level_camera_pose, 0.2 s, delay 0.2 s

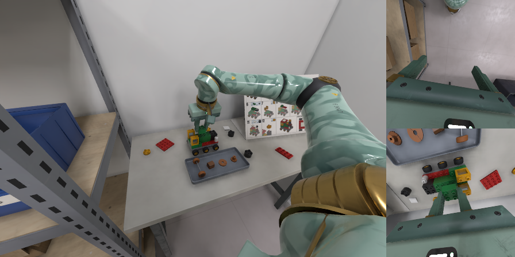R 34 315 438, -8 97 22, -94 0 -33, 30. L -401 277 -334, 1 100 0, 20 0 -98, 110. Base. Head -42 36. Camera 429, 0 59 81, 100 0 0
R508579360492597522406500467030 L400569166501600500520500402110 B500500500 E500500

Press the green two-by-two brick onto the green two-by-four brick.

R508583360493597522405500468021 L400569167
